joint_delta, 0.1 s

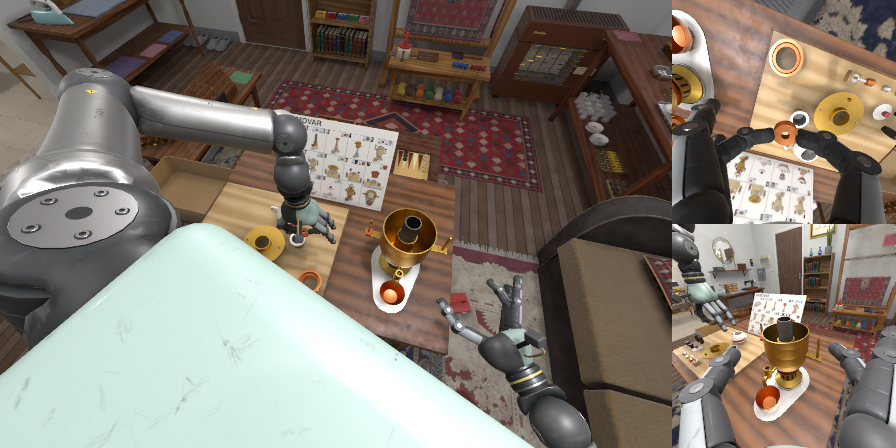R joints -28 30 -2 120 -36 12 108, 408 -95 310, 58 81 -9, 81 -58 1, 103, tips 0 -61 145, 23 102 130, 0 60 147, -23 102 129. L joints 68 70 -91 124 -75 -18 86, 360 321 233, 0 -1 -100, -56 83 -1, 20, tips 0 21 129, 23 -78 145, 0 -17 131, -23 -78 145. Torso joints 900. Base. Head 35 58. Camera 106 38 870, 43 30 -85, 57 -82 0

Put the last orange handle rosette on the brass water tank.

R500500500500500500500501t500500500i500499500m500500500r500501499 L617398411482491538679485t500495497i500500500m500510495r500500500 B500500500
